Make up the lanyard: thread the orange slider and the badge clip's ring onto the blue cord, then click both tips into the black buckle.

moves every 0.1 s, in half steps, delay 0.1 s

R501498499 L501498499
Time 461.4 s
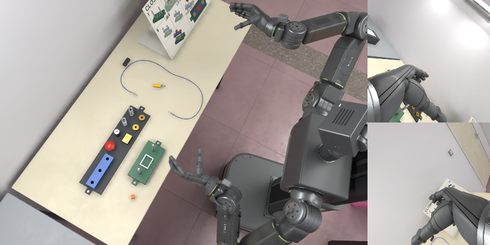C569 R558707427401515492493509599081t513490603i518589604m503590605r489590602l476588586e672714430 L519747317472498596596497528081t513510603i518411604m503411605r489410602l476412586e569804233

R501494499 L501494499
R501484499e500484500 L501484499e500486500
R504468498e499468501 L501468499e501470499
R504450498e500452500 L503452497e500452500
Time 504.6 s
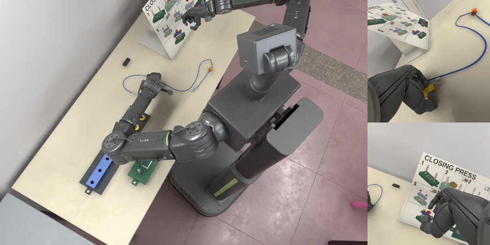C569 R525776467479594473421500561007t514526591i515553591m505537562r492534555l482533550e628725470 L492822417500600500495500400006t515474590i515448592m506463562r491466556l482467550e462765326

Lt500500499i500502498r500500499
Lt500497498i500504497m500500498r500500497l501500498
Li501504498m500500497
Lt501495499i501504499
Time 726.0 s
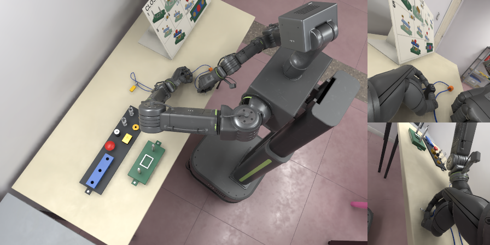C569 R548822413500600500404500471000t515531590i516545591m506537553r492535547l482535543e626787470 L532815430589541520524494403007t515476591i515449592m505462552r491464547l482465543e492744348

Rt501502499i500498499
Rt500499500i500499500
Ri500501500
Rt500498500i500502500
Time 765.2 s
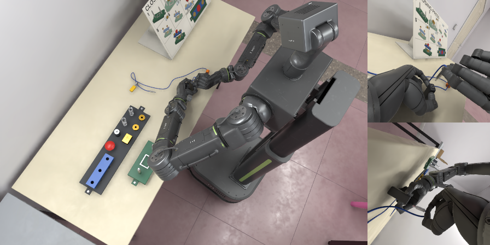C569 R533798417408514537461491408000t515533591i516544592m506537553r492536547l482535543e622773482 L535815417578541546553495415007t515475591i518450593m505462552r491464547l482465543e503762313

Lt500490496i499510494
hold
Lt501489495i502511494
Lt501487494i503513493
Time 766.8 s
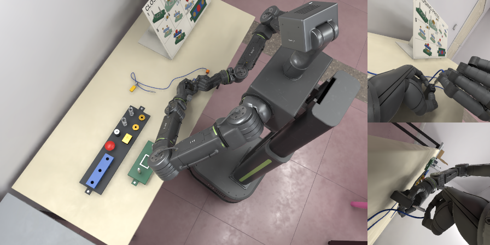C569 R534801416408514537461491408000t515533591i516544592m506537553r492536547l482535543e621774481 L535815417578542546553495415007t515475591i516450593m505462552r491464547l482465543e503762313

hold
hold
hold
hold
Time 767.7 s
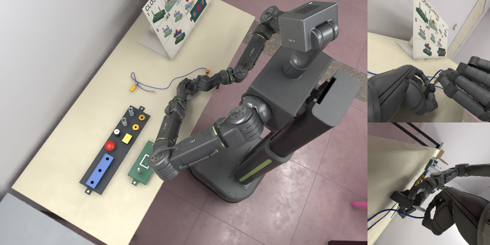C569 R534801416408514537461491408000t515533591i516544592m506537553r492536547l482535543e621774481 L535815417578541546553495415007t515475591i517450593m505462552r491464547l482465543e503762313

hold
hold
R503498497
R501498496
hold
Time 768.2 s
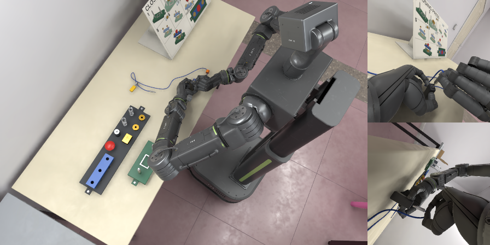C569 R534801416408514537461491408000t515533591i516544592m506537553r492536547l482535543e621774481 L535815417578541546553495415007t515475591i517450593m505462552r491464547l482465543e503762313

hold
hold
hold
hold
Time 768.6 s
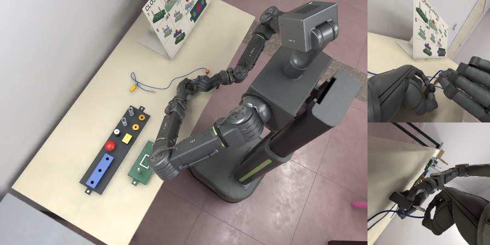C569 R533801415408514537461491408000t515533591i516544592m506537553r492536547l482535543e621774481 L535815417578541546553495415007t515475591i517450593m505462552r491464547l482465543e503762313

hold
hold
R503500500
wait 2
R501500501
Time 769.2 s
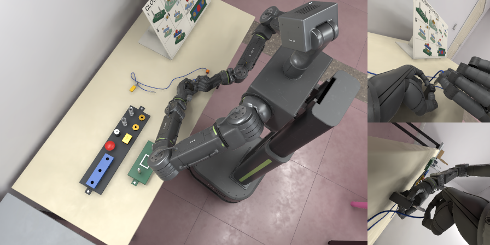C569 R534801415408514537461491408000t515533591i516544592m506537553r492536547l482535543e621775481 L535815417578541546553495415007t515475591i517450593m505462552r491464547l482465543e503762313

hold
hold
hold
R501500499
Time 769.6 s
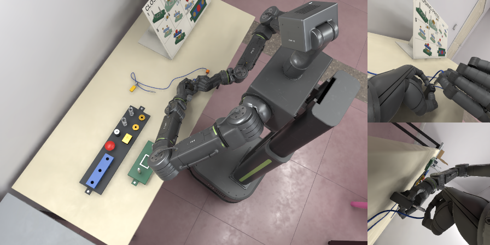C569 R533801415408514537461491408000t515533591i516544592m506537553r492536547l482535543e621774481 L535815417578541546553495415007t515475591i517450593m505462552r491464547l482465543e503762313

hold
hold
hold
hold
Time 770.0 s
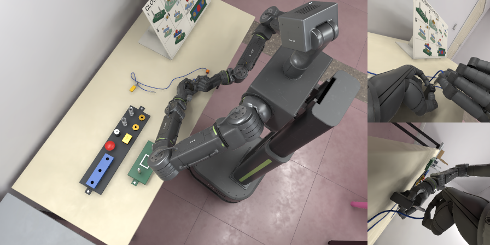C569 R533801415408514537461491408000t515533591i516544592m506537553r492536547l482535543e621775481 L535815417578541546553495415007t515475591i517450593m505462552r491464547l482465543e503762313

hold
R503500500
hold
hold
hold
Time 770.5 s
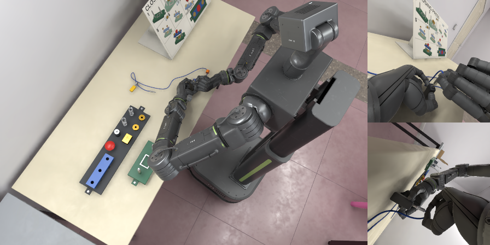C569 R533801415408514537461491408000t515533591i516544592m506537553r492536547l482535543e621775481 L535815417578541546553495415007t515475591i517450593m505462552r491464547l482465543e503762313

hold
hold
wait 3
R500498500
hold
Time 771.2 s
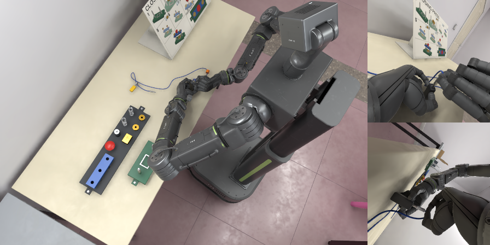C569 R534801415408514537461491408000t515533591i516544592m506537553r492536547l482535543e621775481 L535815417578541546553495415007t515475591i517450593m505462552r491464547l482465543e503762313

hold
R501500501
hold
hold
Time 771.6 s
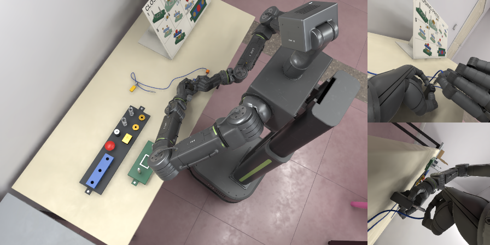C569 R533801416408514537461491408000t515533591i516544592m506537553r492536547l482535543e621775481 L535815417578541546553495415007t515475591i517450593m505462552r491464547l482465543e503762313

hold
hold
hold
hold
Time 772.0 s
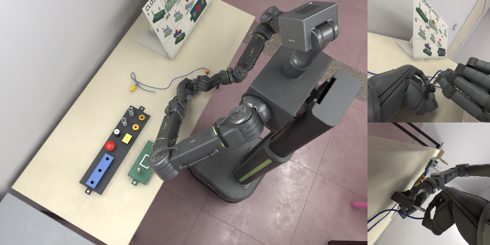C569 R533801416408514537461491408000t515533591i516544592m506537553r492536547l482535543e621774481 L535815417578541546553495415007t515475591i517450593m505462552r491464547l482465543e503762313

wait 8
R503500500
hold
R503502500
Rt500505498i501495498
R501500499t500504498i501496498m500500502r500500501l500500501
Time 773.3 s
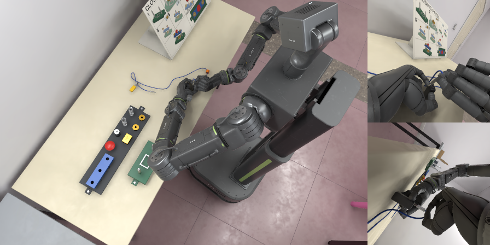C569 R533802416408514537461491408000t515533591i516544592m506537553r492536547l482535543e621775481 L535815417578541546553495415007t515475591i517450593m505462552r491464547l482465543e503762313

Rr500500502
Ri501495497m500500502
hold
hold
R503500500
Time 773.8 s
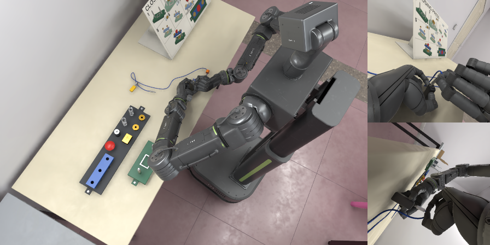C569 R533802416408514537461491408000t515533591i516544592m506537555r492536549l482535544e621775481 L535815417578541546553495415007t515475591i517450593m505462552r491464547l482465543e503762313

R504500501
R507500501t500505498
R507500501
hold
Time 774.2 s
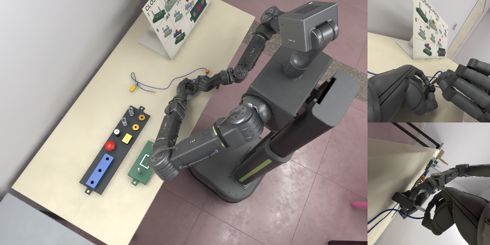C569 R534802416408514537461491408000t515533591i516544592m506537555r492536549l482535544e622775481 L535815417578541546553495415007t515475591i517450593m505462552r491464547l482465543e503762313

Rt500505497i500494497r500500499
R501498501m500500499
hold
Rt500506497
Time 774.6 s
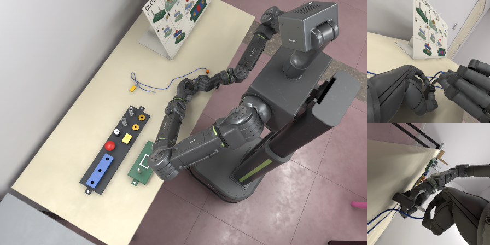C569 R534802416408514537461491408000t515533591i516544592m506537554r492536548l482535544e622774481 L535815417578541546553495415007t515475591i517450593m505462552r491464547l482465543e503762313

Ri501494496l500500499
hold
Rr500501499
Rm500500499
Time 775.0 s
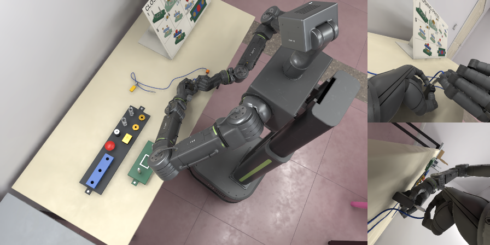C569 R534802416408514537461491408000t515533591i516544592m506537554r492536548l482535543e622774481 L535815417578541546553495415007t515475591i517450593m505462552r491464547l482465543e503762313

hold
hold
R504500498
R506500500
R507500501i501493496
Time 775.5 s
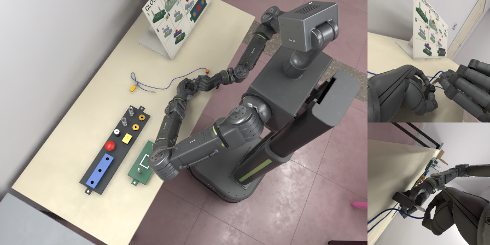C569 R534802416408514537461491408000t515533591i516544592m506537553r492536547l482535543e622774481 L535815417578541546553495415007t515475591i517450593m505462552r491464547l482465543e503762313

hold
hold
hold
hold
hold
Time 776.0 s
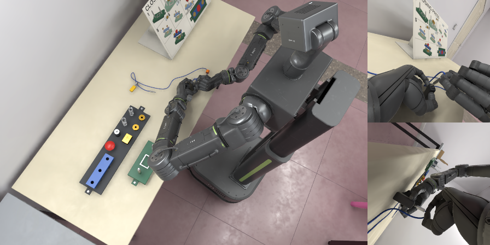C569 R535802416408514537461491408000t515533591i516543592m506537553r492536547l482535543e623774481 L535815417578541546553495415007t515475591i517450593m505462552r491464547l482465543e503762313

hold
R503498500
R506498500
R507498501
hold
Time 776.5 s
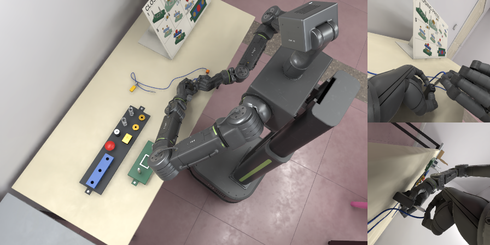C569 R535802416408514537461491408000t515533591i516543592m506537553r492536547l482535543e623774481 L535815417578541546553495415007t515475591i517450593m505462552r491464547l482465543e503762313

R504500501
hold
hold
hold
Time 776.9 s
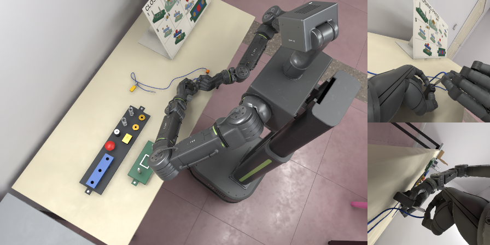C569 R536802417408514537461491408000t515533591i516543592m506537553r492536547l482535543e624774482 L535815417578541546553495415007t515475591i517450593m505462552r491464547l482465543e503762313

hold
hold
hold
hold
hold
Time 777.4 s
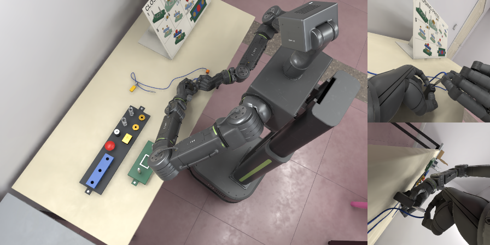C569 R536802417408514537461491408000t515533591i516543592m506537553r492536547l482535543e624774482 L535815417578541546553495415007t515475591i517450593m505462552r491464547l482465543e503762313

hold
hold
hold
hold
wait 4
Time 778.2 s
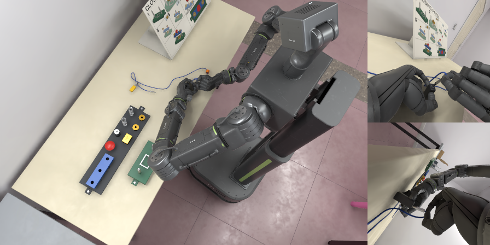C569 R536802417408514537461491408000t515533591i516543592m506537553r492536547l482535543e624774482 L535815417578541546553495415007t515475591i517450593m505462552r491464547l482465543e503762313

hold
hold
hold
hold
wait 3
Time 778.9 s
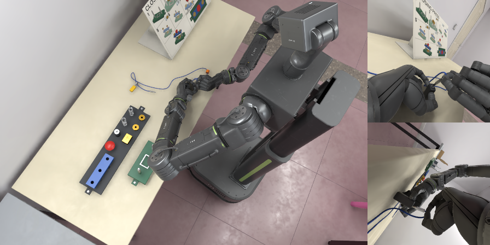C569 R536802417408514537461491408000t515533591i516543592m506537553r492536547l482535543e624774482 L535815417578541546553495415007t515475591i517450593m505462552r491464547l482465543e503762313

hold
hold
hold
hold
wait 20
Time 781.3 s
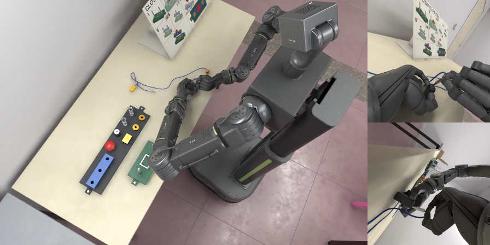C569 R536802417408514537461491408000t515533591i516543592m506537553r492536547l482535543e624774482 L535815417578541546553495415007t515475591i517450593m505462552r491464547l482465543e503762313

hold
hold
hold
hold
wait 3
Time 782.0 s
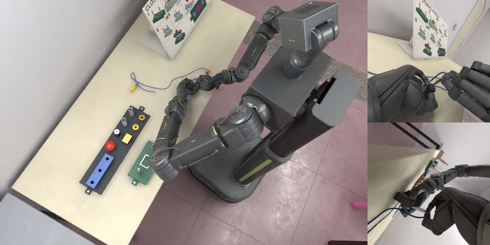C569 R536802417408514537461491408000t515533591i516543592m506537553r492536547l482535543e624774482 L535815417578541546553495415007t515475591i517450593m505462552r491464547l482465543e503762313

hold
hold
hold
hold
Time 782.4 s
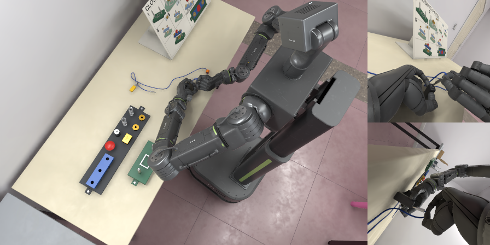C569 R536802417408514537461491408000t515533591i516543592m506537553r492536547l482535543e624774482 L535815417578541546553495415007t515475591i517450593m505462552r491464547l482465543e503762313

hold
hold
hold
hold
